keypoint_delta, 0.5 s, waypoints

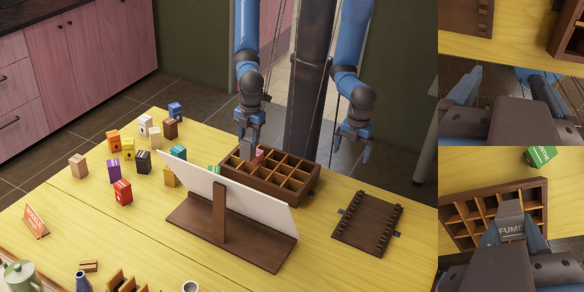R 100 898 1238, 0 100 0, -84 0 54, 43. L 456 946 1231, 0 100 0, -84 0 54, 94. Base. Camera 1074, 0 60 80, 100 0 0

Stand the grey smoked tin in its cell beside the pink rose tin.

R502552500491499505508499494 L500500501500500498499499498 B500500500
